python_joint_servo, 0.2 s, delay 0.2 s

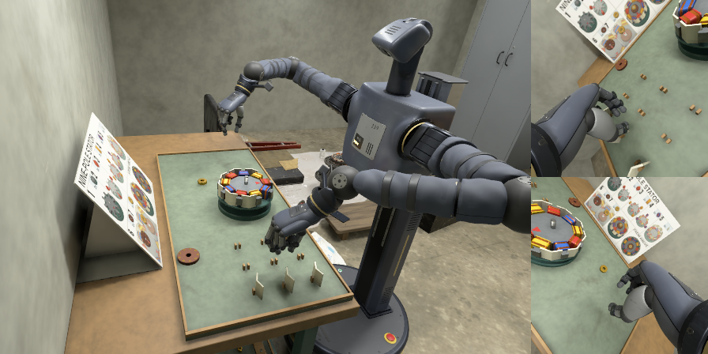R joints 123 77 -113 121 -93 60 -156, 480 -289 175, 0 1 -100, 92 39 0, 20, tips 15 22 124, 15 72 126, 6 44 74, -10 40 66, -21 39 59. L joints 117 68 -124 125 65 -50 50, 491 250 91, 0 0 -100, -96 29 -1, 16, tips 15 -31 124, 24 -62 125, 6 -62 125, -10 -40 66, -21 -39 59. Torso joints 618. Base. Camera 795 808 628, -34 -81 -48, -93 34 9
right.servo_j([2.148, 1.344, -1.970, 2.118, -1.621, 1.040, -2.727])
right.gripper.move(0.020)
right.move_thumb(0.015, 0.022, 0.124)
right.move_index(0.015, 0.072, 0.126)
right.move_middle(0.006, 0.044, 0.074)
right.move_ring(-0.010, 0.040, 0.066)
right.move_little(-0.021, 0.039, 0.059)
left.servo_j([2.045, 1.193, -2.166, 2.181, 1.132, -0.867, 0.871])
left.gripper.move(0.016)
left.move_thumb(0.015, -0.031, 0.124)
left.move_index(0.024, -0.062, 0.125)
left.move_middle(0.006, -0.062, 0.125)
left.move_ring(-0.010, -0.040, 0.066)
left.move_little(-0.021, -0.039, 0.059)
torso.move(0.618)
base.move(0.000, 0.000, 0.000)

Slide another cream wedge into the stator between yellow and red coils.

right.servo_j([2.147, 1.344, -1.971, 2.118, -1.623, 1.039, -2.727])
right.move_thumb(0.015, 0.023, 0.124)
right.move_middle(0.006, 0.043, 0.074)
right.move_ring(-0.010, 0.040, 0.065)
left.servo_j([1.976, 1.269, -2.129, 2.156, 1.014, -0.981, 1.054])
left.move_index(0.023, -0.061, 0.125)
left.move_middle(0.006, -0.063, 0.125)
